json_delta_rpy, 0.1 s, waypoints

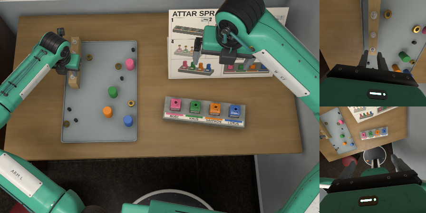R 490 -45 561, 0 1 -100, 0 -100 -1, 110. L 608 453 110, -1 0 -100, -1 -100 0, 28. Base. Camera 101 60 1344, 32 3 -95, 11 -99 0

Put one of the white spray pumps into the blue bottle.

{"right": {"position": {"x": 0.0, "y": -0.4, "z": 0.0}, "rotation": {"roll": -0.4, "pitch": 0.3, "yaw": 0.0}}, "left": {"position": {"x": 1.6, "y": 0.7, "z": -21.2}, "rotation": {"roll": 0.5, "pitch": 0.1, "yaw": 0.1}}, "base": {"forward": 0.5, "left": -0.6, "turn_left": 0.0}}
